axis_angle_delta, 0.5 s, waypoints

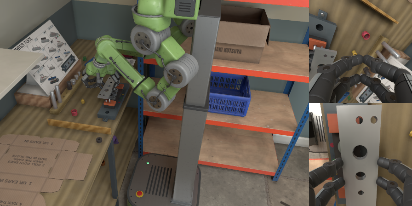R 365 -76 103, 0 0 -100, 100 1 0, 52, tips 19 -34 146, 18 34 146, -18 34 146, -18 -34 146. L 398 81 220, 45 -16 -88, 83 44 34, 0, tips 18 10 146, 18 -3 146, -18 -6 146, -18 7 146. Base. Camera -97 1131 985, 13 -78 -62, -98 -19 3

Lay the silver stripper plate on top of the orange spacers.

right position: -1.0 0.0 0.4; rotation: 0.05 -0.98 0.21 0.1; gripper: 3.7; thumb: 0.0 2.2 -0.7; index: 0.0 -3.1 -1.0; middle: 0.0 -3.2 -1.1; ring: 0.0 3.1 -1.0
left position: -0.1 0.0 0.0; thumb: 0.0 -0.2 0.0; index: 0.0 0.4 -0.1; middle: 0.0 0.4 -0.2; ring: 0.0 -0.4 -0.2
base: 0.0 0.0 0.0
